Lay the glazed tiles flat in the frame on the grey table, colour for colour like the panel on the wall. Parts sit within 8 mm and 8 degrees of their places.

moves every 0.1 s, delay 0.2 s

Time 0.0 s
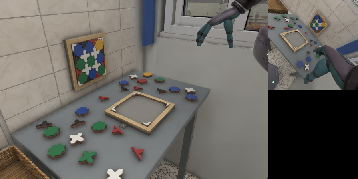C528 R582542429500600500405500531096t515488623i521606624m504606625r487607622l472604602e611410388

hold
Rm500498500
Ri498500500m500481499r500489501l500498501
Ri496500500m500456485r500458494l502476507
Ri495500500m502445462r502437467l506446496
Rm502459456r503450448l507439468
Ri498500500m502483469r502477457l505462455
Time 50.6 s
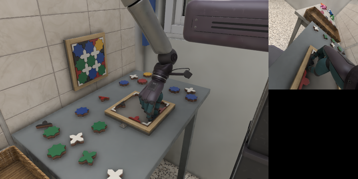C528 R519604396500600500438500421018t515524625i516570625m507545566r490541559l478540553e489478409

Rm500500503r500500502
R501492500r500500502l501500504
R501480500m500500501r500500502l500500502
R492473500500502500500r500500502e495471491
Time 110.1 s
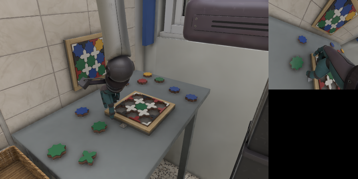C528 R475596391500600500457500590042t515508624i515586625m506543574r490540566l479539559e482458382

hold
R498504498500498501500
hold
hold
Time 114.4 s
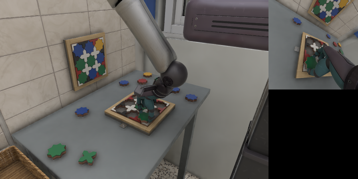C528 R512600392500600500448500585027t515517624i516574625m506545563r489543556l478542551e481478384

hold
Rt502512498i501489498
Rt500504500i500496500
Rt499499500i500501500
Rt499497500i500503500
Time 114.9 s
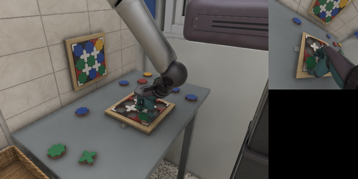C528 R512601392500600500448500585027t516517624i516574625m506545563r489543556l478542551e481478384

Rt499495500i500505500
Rt500490500i500510500m500499505r500498504l500499504
Rt500493500m500498507r500499504l500499503
Ri500505500m500498507r500498507l501498506
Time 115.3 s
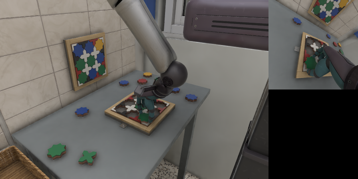C528 R512601392500600500448500585032t515514624i515578625m506545563r489543556l478542551e481478384

Rm500500506r500500504l501499503
Rm500500505r500500503l500500503
R499498501t500501500r500500502l500500502
R488489504500499500500t500501500r500500502l501499502
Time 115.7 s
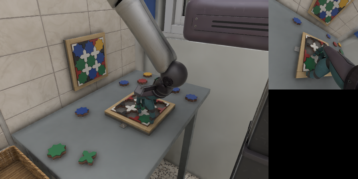C528 R512600392500600500448500585042t515507624i515586626m506543571r490541562l478539557e481478384

R474480509500498500500l501499502
R457480514500496500500r500500502
R444487519500495500500r500499501
R435494521500495500500
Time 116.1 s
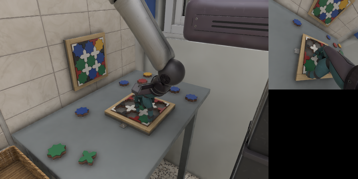C528 R509598392500600500447500585042t515508624i515586626m506543574r490541564l479539559e481474385

R431497522500495500500r500499501
R429498522500495500500
R429498523500495501500
R429498522500495501500
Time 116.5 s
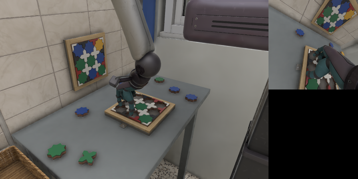C528 R490595398500600500443500582042t515508624i515586626m506543574r490540566l479539560e483461386

R429498523500495501500
R429500522500495500500
R432504521500495500500
R443514517500496500500
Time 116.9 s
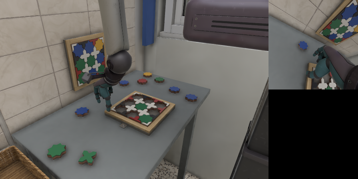C528 R467595404500600500439500579042t515508624i515586626m506543574r490540566l479539560e483456385

R458523513500497501500
R475520508500498501500
R489513504
hold
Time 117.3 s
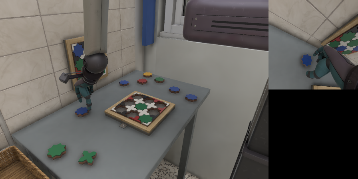C528 R448599410501600500435500576042t515508624i515586626m506543574r490540566l479539560e482461383

hold
hold
hold
R501507500t500504500i500496500
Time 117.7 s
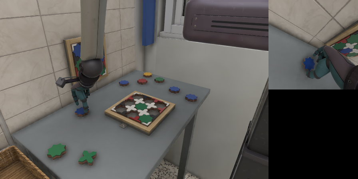C528 R445602411500600500434500575042t515508624i515586626m506543574r490540566l479539560e482465383

R501514500
R501515500t500504500i500496500
Rt500504500i500495500
hold
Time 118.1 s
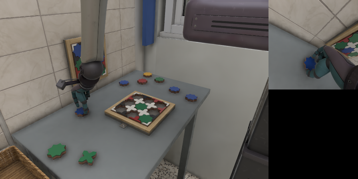C528 R445605411500600500434500575037t515511624i515582626m506543574r490540566l479539560e481467383

Rt500503500i500495500
Rt500503500i499495500
Rt500504500i499495500
Rt500504500i500494500
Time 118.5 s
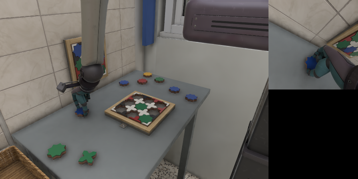C528 R444607411500600500434500576030t515515624i515577626m506543574r490540566l479539560e481469383

R502498500i501496499r500500499
R502488500t501509499i502491498m500500498r500500498l500501498
R503478500500498500500t501515498i502486497m500500497r500500497l501500497
R511468500500493500500m500500497r500500497l501501497
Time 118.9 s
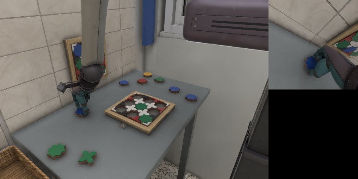C528 R445606411500600500434500576028t515515625i515575625m506543574r490540566l479539560e481469383

R524466500500487500500t501516497i501485497m500500497r500500497l501501497
R540473500500482500500m500500497r500500497
R553484498500478500500m500500497r500500497l500500498
R561493496499476500500m500500497r500500497l500500498
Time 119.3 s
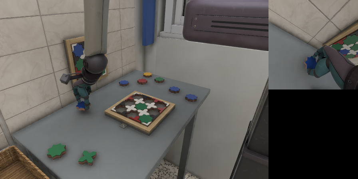C528 R448598411500600501429500570026t515517624i515574625m506543570r490540562l479540556e483461386

R565497494499475501500
R566498494499475501500m500500497r500501497l500501498
R565499494498475501500
R557504494498477500500
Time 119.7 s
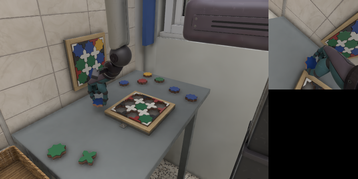C528 R467595411500600501413500550026t515517624i515574625m506543567r490540559l479540553e487456401

R547509496499480500500m500501498r500501499l500501499
R531509497499486500500
hold
Rm500501499r500501499
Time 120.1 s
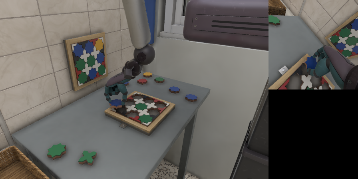C528 R484597410500600500404500528027t515517624i515574625m506544564r490541557l478541552e492459412

hold
hold
hold
R502501500497501503500
R502502500493501505500
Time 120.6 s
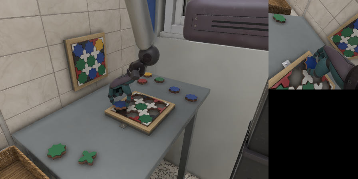C528 R486598409500600500403500523027t515517624i515574625m506545563r490542556l478542551e493462415

R503504501490500508500
R503504502489500508500
R502504501492500507500
R502504500
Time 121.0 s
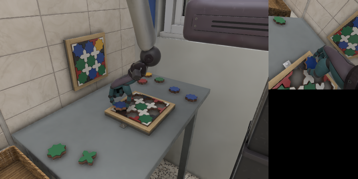C528 R487598409497600496403498524027t515517624i515574625m506545563r490542556l478542551e496464419

R501503500
R502501501
R503500503
R504500504
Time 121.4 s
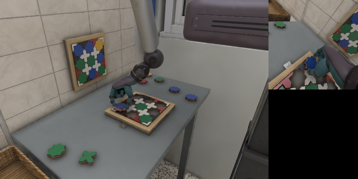C528 R487600409491599487403494524027t515517624i515574625m506545563r490542556l478542551e499467425

R504500504
R503499502501500499500
R501498499503500497500
R500497497507500495500
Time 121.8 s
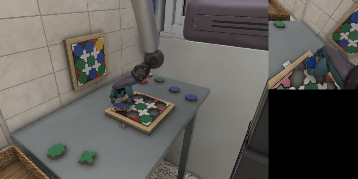C528 R487600410490599487403494524027t515517624i515574625m506545563r490542556l478542551e500467426

R498496496509500493500
R498495496510500492500
R498496497508500494500
hold
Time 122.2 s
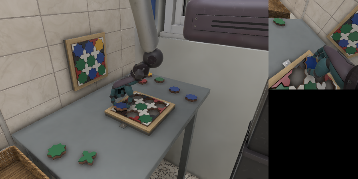C528 R487600410495600493403497524027t515517624i515574625m506545563r490542556l478542551e497466422

hold
R501499500
hold
hold
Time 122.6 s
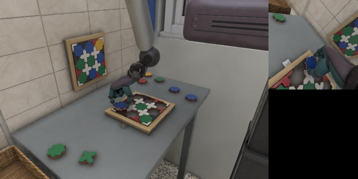C528 R487599410500600499403500524027t515517624i515574625m506545563r490542556l478542551e494463416

R501500499
R501502499
R501504500
R501505500
hold
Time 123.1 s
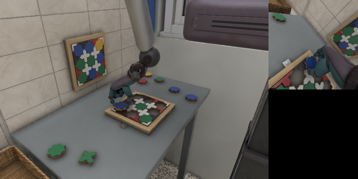C528 R487599409500600500403500524027t515517624i515574625m506545563r490542556l478542551e493463416

hold
hold
hold
Rt500511498i501489498r500501500
Rt500504500i500496500
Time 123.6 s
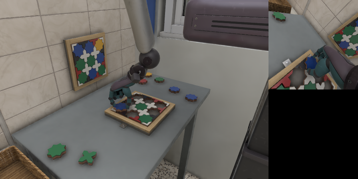C528 R487600409500600500403500524027t515517624i515574625m506545563r490542556l478542551e493465416

Rt500499500i500501500r500499500
Rt500497500i500503500r500499500
Rt500495500i500505500
Rt500490500i500511500m500499505r500500503l501498502
Rt500493500i500509500m500498507r500499504l500499503
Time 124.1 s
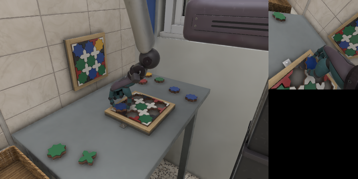C528 R487600409500600500403500524031t515514624i515576625m506545563r490542556l478542551e493465416

Rt500497500i500505500m500499508r500499507l501498506
Rm500500506
Rm500500504r500500504l500500503
R502498502m500500503l500500502
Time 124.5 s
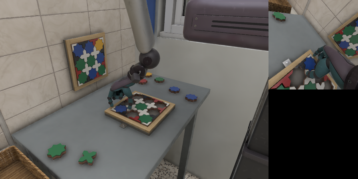C528 R487600409500600500403500524042t514507624i515586625m506543570r490541562l479540556e493465416

R506489511500502500500r500500502
R510480524500505500500
R516480540500508500500l500500501
R521487553500510500500
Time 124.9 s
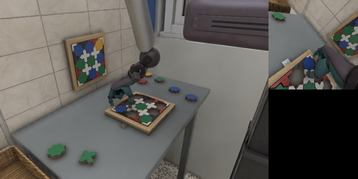C528 R487599411500600500403500525042t515508624i515586625m506543574r490541565l479539559e494464416

R525494561500511500500
R525497564500512500500
R526499565500512500500
R526499565500512500500
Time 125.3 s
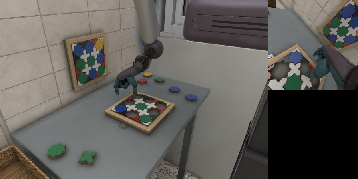C528 R493595427500600500406500535042t515508624i515586625m506543574r490541566l478539559e500459424

R526499565501511500500
R526499565501511500500
R526499565500511500500
R526499565500512500500
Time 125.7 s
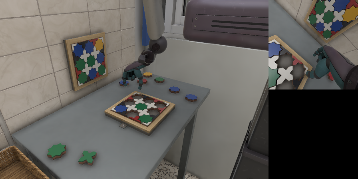C528 R500595447500600500411500546042t515508624i515586625m506543574r490541566l478539559e510457435

R526499566500512500500
R526499565501511500500
R526499565501511500500
R526499565501511500500
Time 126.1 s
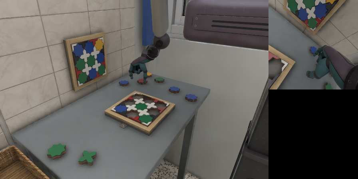C528 R507595468500600499418500557042t515508624i515586625m506543574r490541566l478539559e521457443

R525499565500512500500
R525499565500512500500
R526502564500512500500
R525506562501511500500
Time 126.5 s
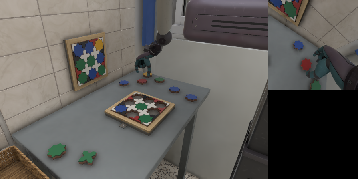C528 R515595489500600500425500566042t515508624i515586625m506543574r490541566l478539559e532459449

R521515551501510500500
R516522537501509500500
R509519521
R504512510501504500500
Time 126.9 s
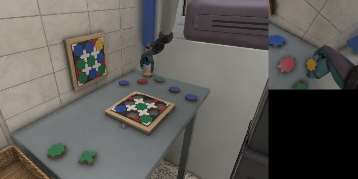C528 R521598507500600499433500575042t515508624i515586625m506543574r490541566l478539559e543464454

hold
hold
hold
hold
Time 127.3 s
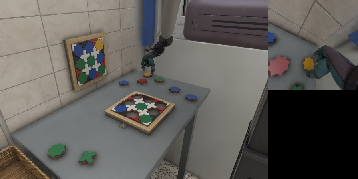C528 R523602511500600500437500578042t515508624i515586625m506543574r490541566l478539559e545471455

hold
hold
R500498498
R499498498
R499498498
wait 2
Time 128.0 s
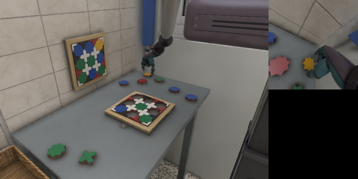C528 R523602511500600500437500578042t515508624i515586625m506543574r490541566l478539559e545471455

hold
R500508498t500504500i500495500
R500515498500499500500
R500516498t500504500i500495500
Rt500504500i500495500
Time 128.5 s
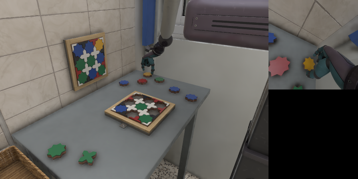C528 R523602511500600500437500578041t515508624i515585625m506543574r490541566l478539559e544471455

R501504499i500495500
Rt500503500i500495500
Rt500504500i500495500
Rt500504500i500495500
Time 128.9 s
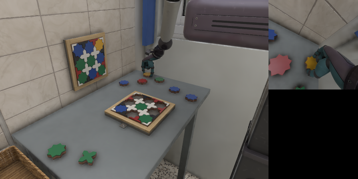C528 R522606511500600500436500577032t515513624i515578625m506543574r490541566l478539559e545475455

Rt501501500i501498500
R500497499t501506499i501493499m500500499r500500499l501500499
R500488499t501512499i501488498m500500497r500500497l501500497
R500477497t501515498i501486497e495478498
R497468488500501500500m500500497r500500497l500500497e487465494
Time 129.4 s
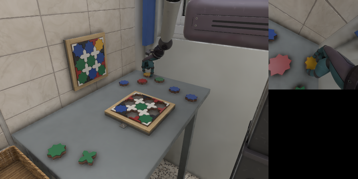C528 R523606511500600500436500577029t515515624i515574626m506543574r490541566l479539559e545475455

R494465474500502500500t501516498i502484497m500500497r499500497l500500498
R489473457t501516497m500500497l500500498
R486484444500503500500m500500497r500500497l501501498
R484493435500503499500
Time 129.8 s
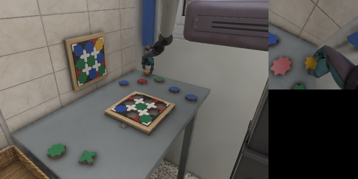C528 R522599509500600500437500578027t515516624i515573625m506544570r490541562l479540556e542467454

R485497432500504499500m500500497r500501497l500501498
R485498432500504499500
R485499431m500500497r500501498l500500498e452496471
R485499432500503500500
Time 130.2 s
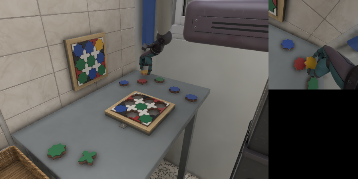C528 R517595490500600500439500580027t515517624i515573626m506544567r490541559l479541553e528459447

R485499431500503500500m500501498r500501499l500501499
R484499431500504500500
R484499431500504500500
R484500431r499501499
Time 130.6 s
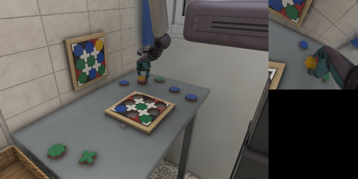C528 R513595469500600500442500582027t515517624i515573626m506544564r490542557l479541551e514458438

R485501433500503499500
R487505440500503499500
R490509452
R495509469499502500500
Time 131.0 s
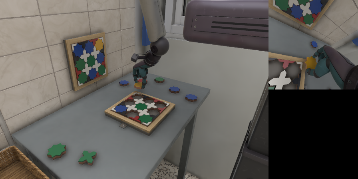C528 R508595447500600500445500584027t515517624i515573626m506545563r490543556l478542551e502459427

hold
R500502494
hold
hold
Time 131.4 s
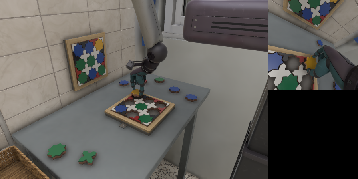C528 R505597435500600500448500585027t515517624i515573626m506545563r490543556l478542551e497463420

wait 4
R502500501
hold
hold
hold
